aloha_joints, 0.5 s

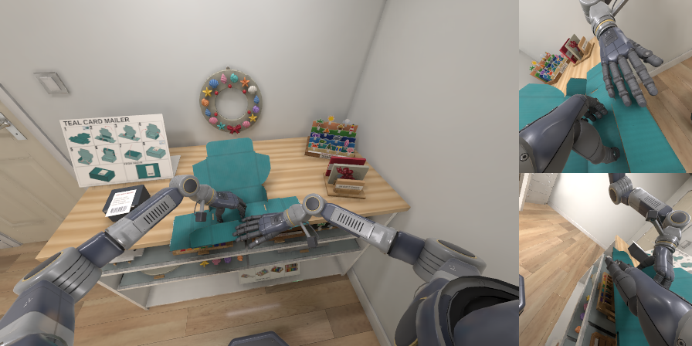R joints 56 57 -101 88 107 -52 -72, 427 -75 813, 3 27 -96, 5 96 27, 29, tips 55 104 74, 27 144 97, 5 153 102, -18 145 97, -41 125 82. L joints 29 61 -80 71 86 -61 -47, 528 32 838, 1 -2 -100, -20 98 -2, 65, tips 14 -8 125, 21 -87 125, 4 -87 125, -13 -88 122, -27 -87 110. Torso joints 562. Base. Camera 112 -14 1431, 74 -11 -67, -15 -99 0
[0.511, 1.065, -1.389, 1.244, 1.499, -1.064, -0.812, 0.67, 0.014, -0.008, 0.125, 0.021, -0.087, 0.125, 0.004, -0.087, 0.125, -0.013, -0.088, 0.122, -0.027, -0.087, 0.110, 0.984, 1.002, -1.754, 1.529, 1.868, -0.902, -1.254, 0.30, 0.055, 0.104, 0.074, 0.027, 0.144, 0.097, 0.005, 0.153, 0.102, -0.018, 0.145, 0.097, -0.041, 0.125, 0.082, 0.562, 0.000, 0.000, 0.000]

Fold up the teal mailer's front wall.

[0.521, 1.035, -1.389, 1.227, 1.509, -1.049, -0.855, 0.68, 0.017, -0.007, 0.124, 0.021, -0.087, 0.125, 0.004, -0.088, 0.125, -0.013, -0.088, 0.122, -0.028, -0.089, 0.109, 0.941, 1.009, -1.715, 1.452, 1.904, -0.966, -1.310, 0.30, 0.055, 0.104, 0.075, 0.027, 0.143, 0.097, 0.004, 0.154, 0.102, -0.018, 0.145, 0.098, -0.044, 0.122, 0.085, 0.561, 0.000, 0.000, 0.000]
